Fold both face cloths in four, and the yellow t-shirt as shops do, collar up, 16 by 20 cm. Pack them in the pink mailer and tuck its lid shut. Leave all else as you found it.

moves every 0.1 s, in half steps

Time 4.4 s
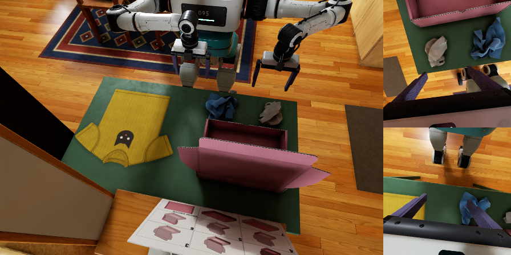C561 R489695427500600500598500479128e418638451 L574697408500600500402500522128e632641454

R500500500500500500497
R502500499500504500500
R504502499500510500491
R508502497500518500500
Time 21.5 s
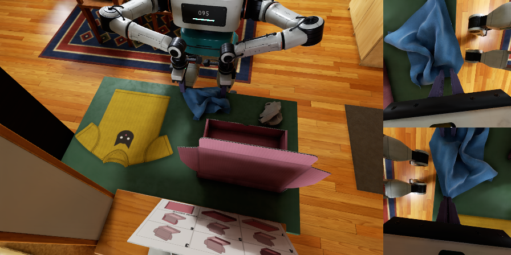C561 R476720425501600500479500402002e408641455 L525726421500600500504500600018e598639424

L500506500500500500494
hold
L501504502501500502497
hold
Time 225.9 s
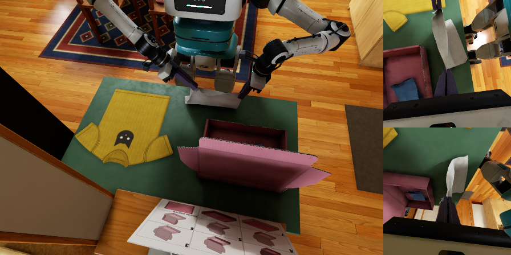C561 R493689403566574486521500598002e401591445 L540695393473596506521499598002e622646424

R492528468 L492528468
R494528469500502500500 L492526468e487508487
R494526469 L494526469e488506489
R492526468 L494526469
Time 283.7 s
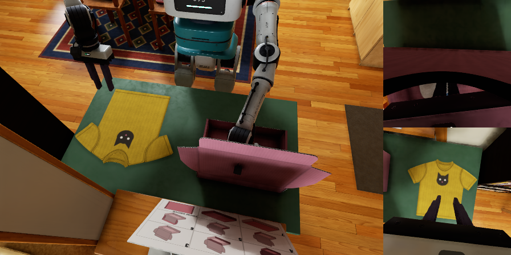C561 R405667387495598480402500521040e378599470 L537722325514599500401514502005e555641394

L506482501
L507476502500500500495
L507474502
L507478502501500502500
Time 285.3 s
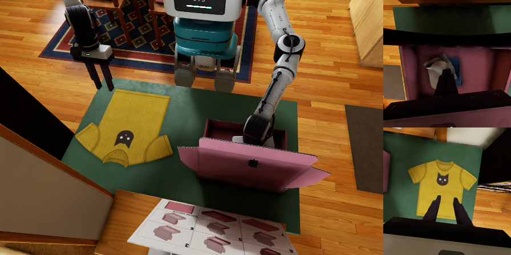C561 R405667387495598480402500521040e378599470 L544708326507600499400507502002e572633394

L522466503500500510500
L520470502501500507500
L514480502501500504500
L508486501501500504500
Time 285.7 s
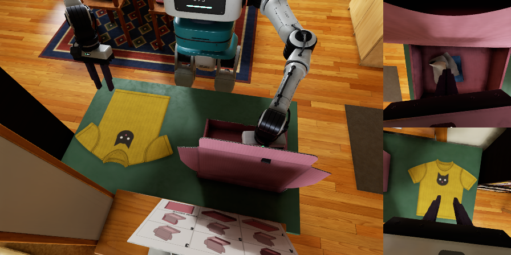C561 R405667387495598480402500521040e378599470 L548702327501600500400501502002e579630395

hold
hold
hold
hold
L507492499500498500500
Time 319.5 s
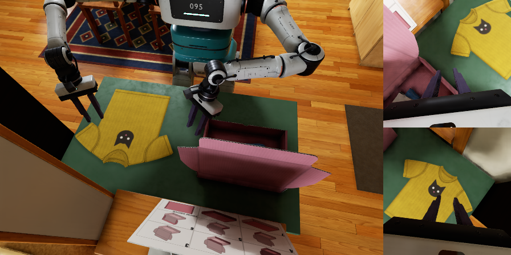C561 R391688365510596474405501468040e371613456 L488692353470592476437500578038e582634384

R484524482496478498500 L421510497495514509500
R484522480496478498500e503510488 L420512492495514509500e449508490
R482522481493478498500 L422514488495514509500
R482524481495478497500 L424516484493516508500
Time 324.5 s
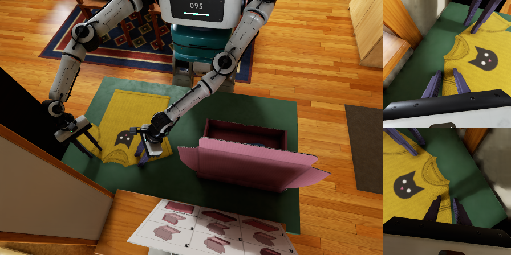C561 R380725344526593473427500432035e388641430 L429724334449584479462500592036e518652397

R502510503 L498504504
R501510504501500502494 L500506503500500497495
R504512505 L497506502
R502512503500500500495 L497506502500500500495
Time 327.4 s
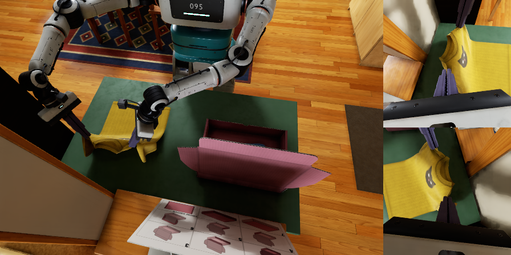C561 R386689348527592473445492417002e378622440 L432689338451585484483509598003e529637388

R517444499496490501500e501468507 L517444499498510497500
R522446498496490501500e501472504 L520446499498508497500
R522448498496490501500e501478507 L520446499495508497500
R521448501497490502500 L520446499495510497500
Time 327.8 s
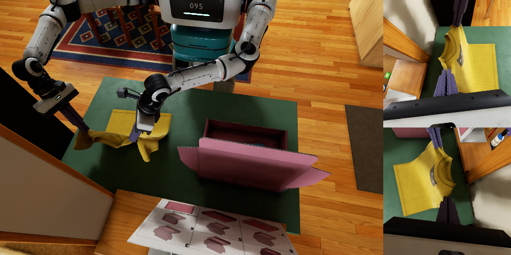C561 R390678348528592471451488414002e378617442 L436677338451586484490513599003e532631386

R520446499494490502500 L520448499496510498500
R522446498494490502500 L522448498496508498500
R522446498496492501500 L522446498495508497500
R523448500496492501500 L520446497495506497500
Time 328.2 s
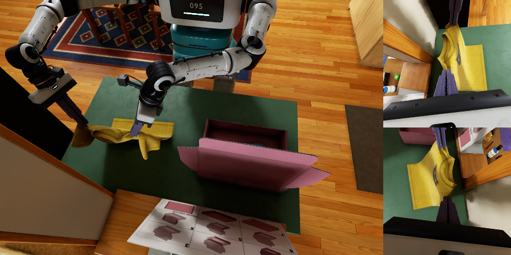C561 R395666347529591470457484411002e378612443 L441665337452586484497516599003e536625385

R522448498496494501500 L522448498494504499500
R522448498494494502500 L522450498494506499500
R524448499494494502500 L523448497495506497500
R524448499494496499500 L524450499495504497500
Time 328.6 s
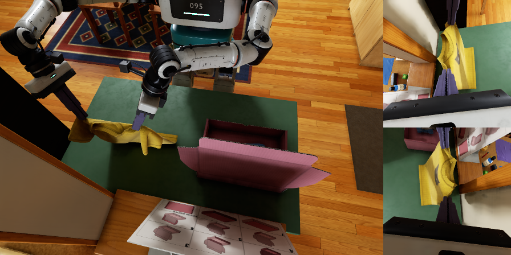C561 R400654347529590467461480410002e379608443 L445653337453586482500520598003e539620384

R526450497494496499500 L526448497493504498500
R528450496493494501500 L528450496494506499500e520470499
R529450498494494502500 L528450496496506498500
R529450498496494501500 L529452498496504498500
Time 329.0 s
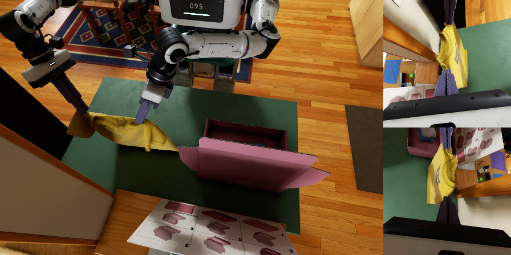C561 R405644347530589464464476410002e381604443 L451644336453586481504524597003e543614384

R526454497496496501500e513476497 L526454497494504499500
R523460497496496501500e512478498 L523460497494504499500
R517470499496496501500e507486499 L517470499496504498500
R510482500 L512480498
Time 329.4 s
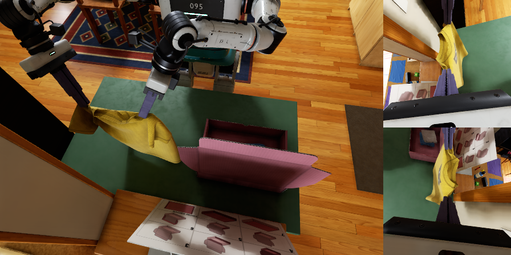C561 R410635346530588462468472409002e383600443 L456634336453586479507528596003e546610384

R504492499
hold
L500500500
hold
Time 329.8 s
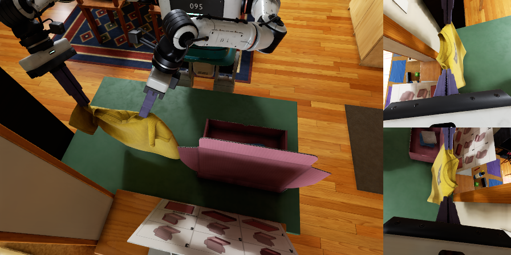C561 R411635346531587462468472409002e384599442 L456634336453586479507528596003e546609385

hold
hold
hold
R500500500
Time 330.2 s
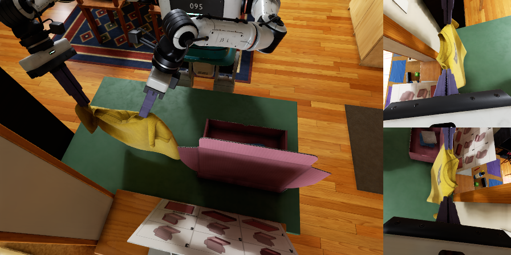C561 R411635346531587462468472409002e384599442 L456634336453586479507528596003e546609385

hold
hold
hold
hold
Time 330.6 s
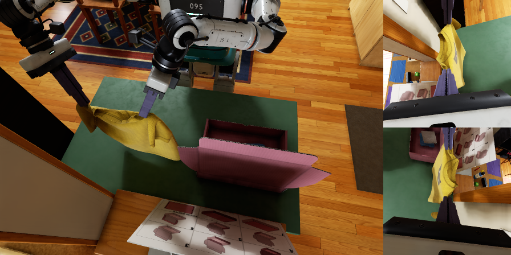C561 R411635346531587462468472409002e384599442 L456634336453586479507528596003e546609385

hold
hold
hold
hold
hold
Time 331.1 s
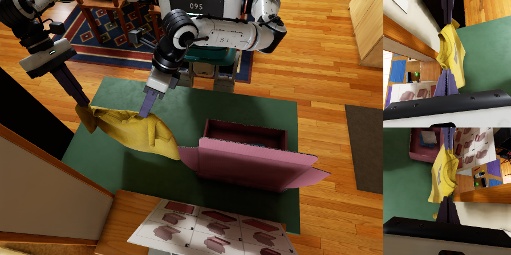C561 R411635346531587462468472409002e384599442 L456634336453586479507528596003e546609385

hold
hold
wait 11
R493494485496502501500 L493500485496498501500
R485490468492504503500 L486502470491496502500
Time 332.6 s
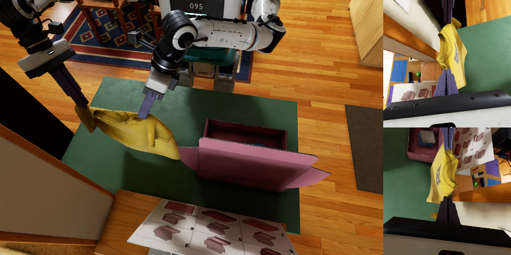C561 R410634344530587460467471410002e384599442 L455634333453585477506529595003e545609385

R480490455487506506500 L481506459487494503500
R478492456482506509500 L479510458482492504500
R487504480488504507500 L487518480487494503500
R499516508494502502500 L498526507
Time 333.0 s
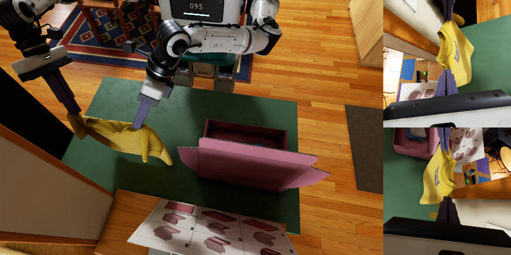C561 R407633337525584452466462414002e385600441 L452636327453582467502538593003e543611385

R506530531500500500500 L508534527500500500500
R509538544 L508536539503502500500e541516490
R510538545502498499500 L510536541503504500500e539516492
R509534544502496499500 L510532541
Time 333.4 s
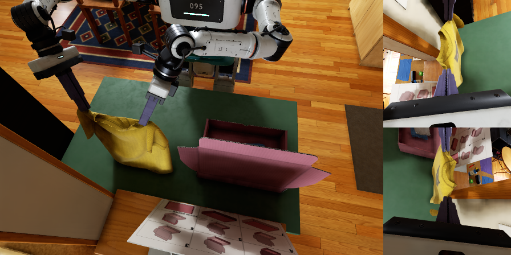C561 R409641346525584452466461414002e378603449 L454645336452582468502538593003e551615382

R509532544 L510530541502504499500
R509532544503496500500 L508528539502504499500
R508532542 L508526539
R510532541500496500500 L510528541502504499500
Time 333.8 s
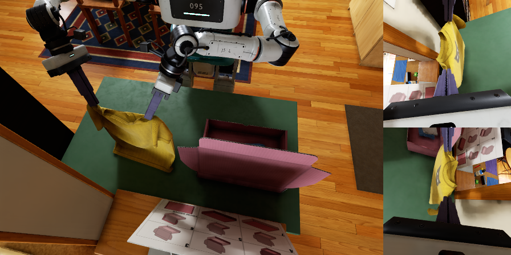C561 R411649356526585454468462413002e373607457 L456651344451582469504537593003e557619381

R510532541e483512536 L510530538
R510532541500498500500 L508532539500504500500
R510534541500496500500 L508532539
R508536539500496500500 L510532538499504498500
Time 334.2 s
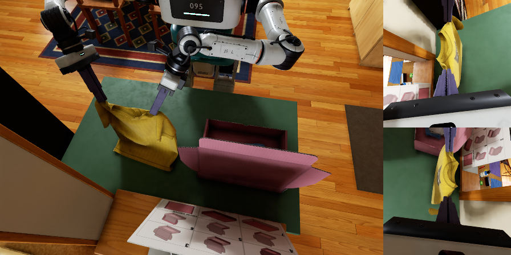C561 R413655364527584453470461413002e369610465 L457657352451582470506537593003e562623381

R507536541500496500500 L509532537499504498500
R508534539499496498500 L507534538499504498500
R508534539498496501500 L508534539
R508536539498496501500 L508534539500504500500
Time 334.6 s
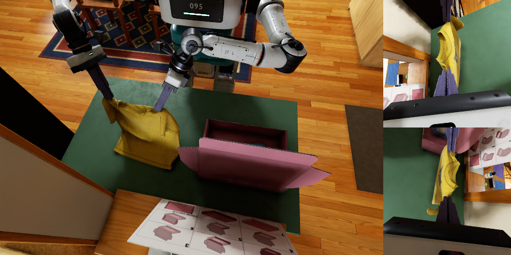C561 R414664373528584453473460413002e366615473 L459665361450582471509539592003e566627381

R508536539 L509536537500504500500
R507536538500496500500 L510536535499504498500e513510500
R507532535 L507534535
R506530531500496500500 L506528531497502500500
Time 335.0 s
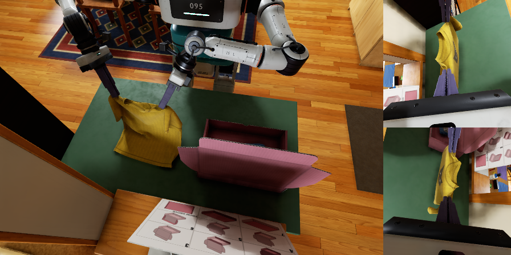C561 R416671381529583453474460412002e365620480 L461673369450582471511539591003e568630381

R505522522 L505522522
R503514513 L503514513500502500500
L502508506
R501502502
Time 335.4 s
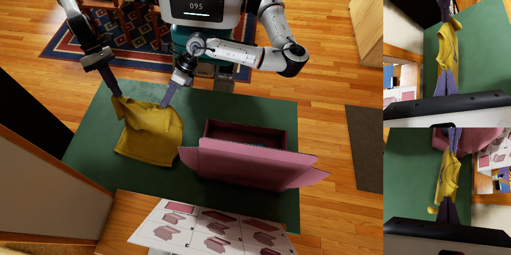C561 R417674384529584454475460412002e364622483 L462675372450581471512540591003e569632381

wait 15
R499500498 L499500498
R498500494 L499500496 B498500500
R497500490 L498500491 B495500500
R497500487 L499500486 B492500500
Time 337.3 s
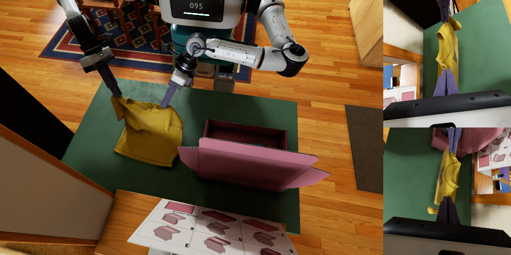C561 R417674383529584454475460412002e365622483 L462676371450581471512540591003e569632382

R496500482 L495500481 B490500500
R494500477 L494500477 B488500500
R494500474 L494498474 B487500500
R493498472 L495498471 B486500500
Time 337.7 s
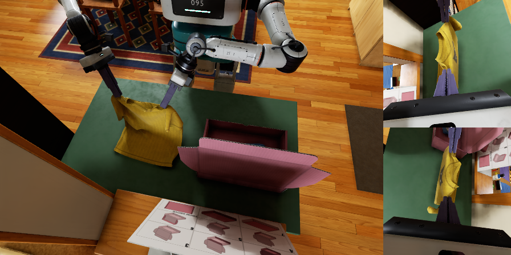C561 R417674383529584454475460412002e366620483 L462676371450582471512540591003e570632387

R493498472e504486479 L495500471 B485500500
R493500472 L493500472 B485500500
R493498472 L493500472 B486500500
R494500474 L494500474 B487500500
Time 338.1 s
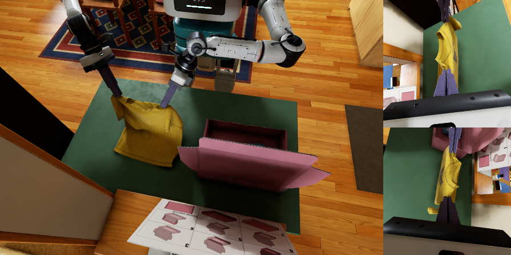C561 R417674384530584454475460412002e368618484 L462675371450582471512540591003e570632393

R494500477 L494500477 B489500500
R495500481 L495498481 B491500500
R496500485 L497500487 B493500500
R497500490 L500500490 B495500500
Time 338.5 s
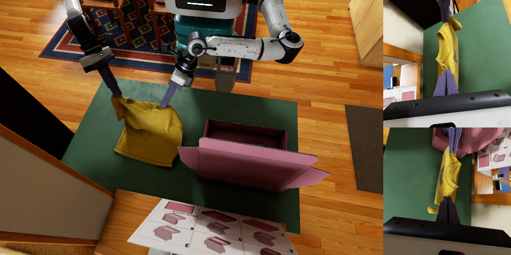C561 R417674384529584454475460412002e370617485 L462675371450581471512540591003e569632397

R499500496 L499500496
hold
hold
hold
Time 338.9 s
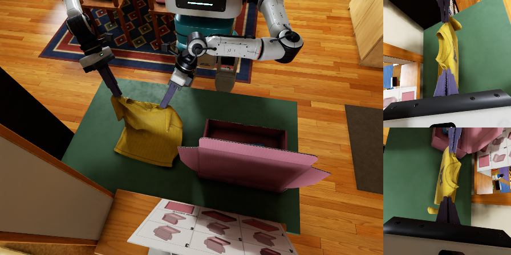C561 R417674383529584454475460412002e370617485 L461676371450581471512540591003e569633398

hold
R500500500
hold
hold
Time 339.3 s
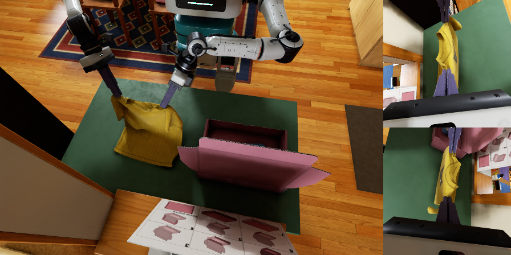C561 R417674383529584454475460412002e370617485 L461675371450581471512540591003e569633398

R501506507 L501506507
R502514516500498500500 L504512515500502500500
R507522528498496501500 L506522526497504500500
R509530537497496500500 L509530534497504500500
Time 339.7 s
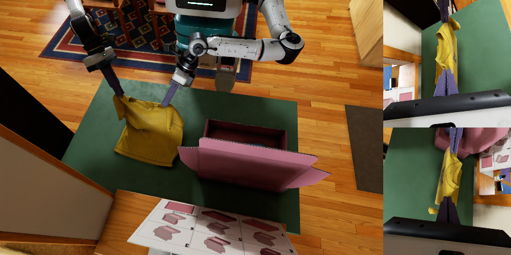C561 R418678388530583453477459412002e370619488 L462679375449581471514541590003e571634398

R510534541499496498500 L508532539499504498500
R508534539500496500500 L508534539500506500500
R508534539498494501500 L510534538
R510534541 L510534538499504498500
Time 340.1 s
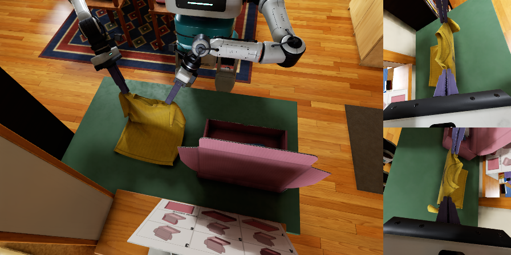C561 R420685397532583453480458412002e368623496 L464686384448581472516541590003e574638399

R508536542499496498500 L508532539499506498500
R508536539499494498500 L508532539499506498500
R508534539498494501500 L510534538
R508534539498496501500 L510534538497504500500
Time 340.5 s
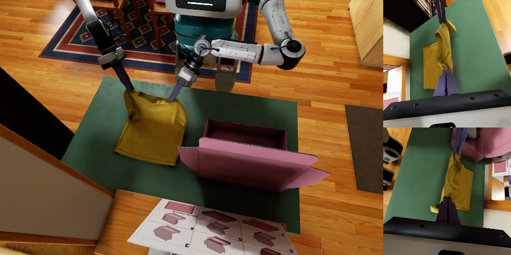C561 R421693405533582453483456412002e368627504 L466694392448581473520542588003e575643400

R510536541500496500500 L508534539498506501500
R508534539499494498500 L508534539
R508534539497494500500 L508534539498504501500
R508536539498496501500 L510532538497506500500e507516505
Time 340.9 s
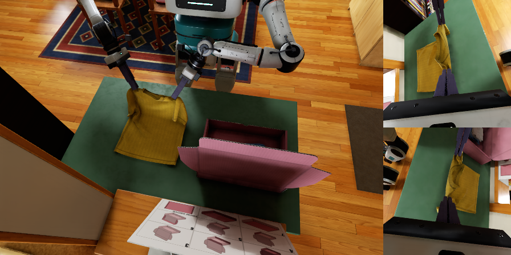C561 R423701414535581453486455412002e368630511 L468701401446580474522544587003e577648401

R508536539498496501500 L510532538497506500500e507516505
R508534539499494498500 L509534537e505522506
R509532537499494498500 L507532535498504501500e502524509
R508528532 L506528531
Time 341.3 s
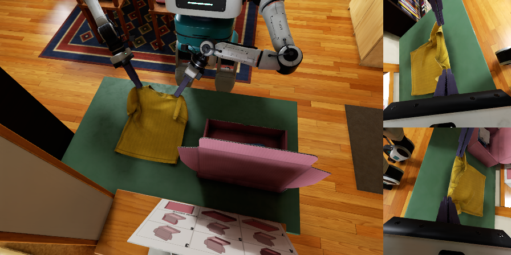C561 R425708422537580454489454412002e370632518 L470708409445579474525545586003e578652403

R505520522498498501500 L505518522500504500500
R502514516 L504512515
L502506509
hold
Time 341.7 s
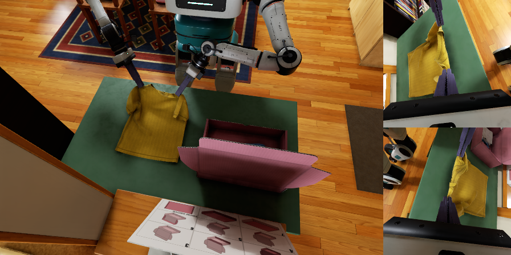C561 R426710425537580453490454412002e370632521 L470710412445579475526545585003e579655404

L500500500
hold
L499500498498500501500
R500500500 L500500500
hold
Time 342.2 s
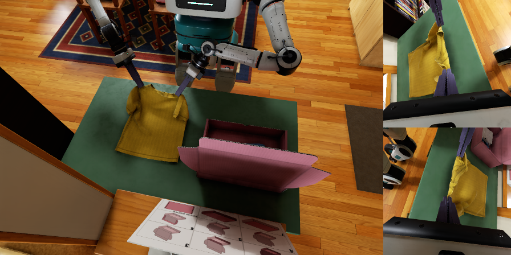C561 R426710425537580453490454412002e370632521 L470710412444579475526546585003e579655404

hold
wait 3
R504504505 L505504503
R507510512500498500500 L510510510499500498500
R511520520498498501500 L519520518497502500500
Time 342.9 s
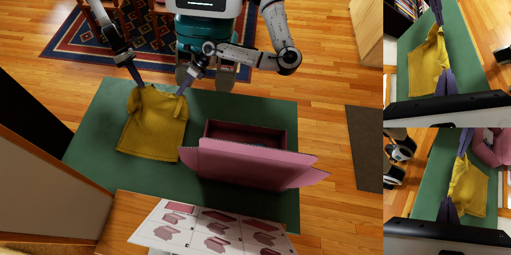C561 R427711426537580454490454412002e371632521 L471711413444579475526546585003e579656404

R513528526497498500500 L523526523496502498500
R512530528497498500500 L520530525
R510530528 L514532527496500498500
R507530525497498500500e500494503 L510530525494502499500
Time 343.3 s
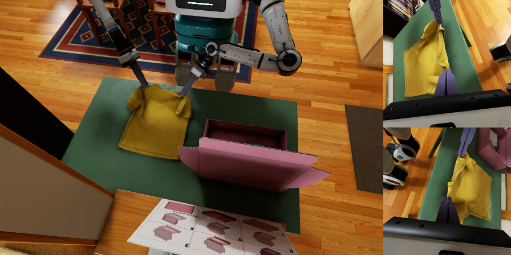C561 R429717431538579453491452413002e371632524 L475717417445579473527547584003e582661407

R505528522e500492500 L507526522
R502522516 L504520515497502500500
R500514510 L503514510
L501508504499500498500
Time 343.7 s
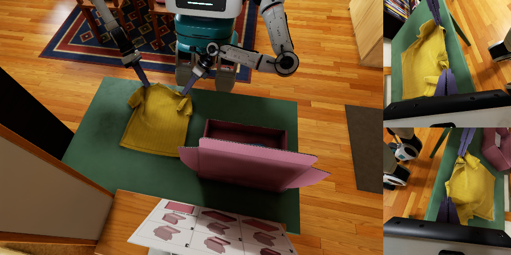C561 R430723436539579452492451413002e371631524 L476722422444578472528550582003e582665409

hold
R500500500
hold
hold
hold
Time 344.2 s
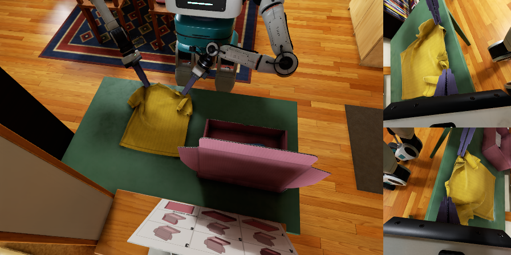C561 R430723436539579452492451413002e371631524 L477723422445578472528550582003e581665409

R499498506498500501514 L502498506500500500513
R500496513500498500519 L504496512503500500518
R500494523508496501500 L509494524509504495500
R501492530518492501520 L512490531514508492519
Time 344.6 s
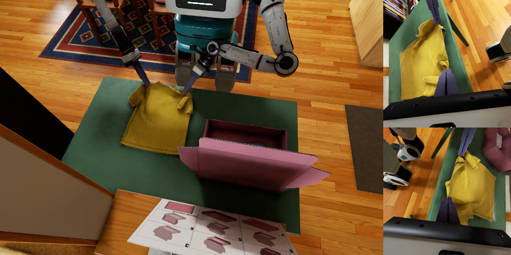C561 R430722438539580454493453412002e372631526 L478722425445580475530547583005e582665409

R500490528524490499500 L514488530517508489500
R500486523526490497505 L514486524518508488503
R498472507524492499500 L516474513518504488500
R495458494524496501504 L517462502517500489504
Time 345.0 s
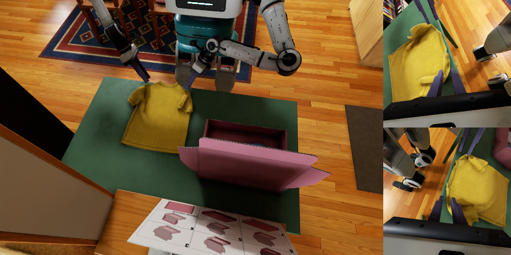C561 R430718443542586472499470405026e371630524 L481718430451587488537533587025e581658406

R492444483522500503500 L522452495515498490500e509448483
R491436476522502503500 L526448494517498492500
R492438473518502504500 L526452494514496492500
R495446471512504503503 L523460494511496491503
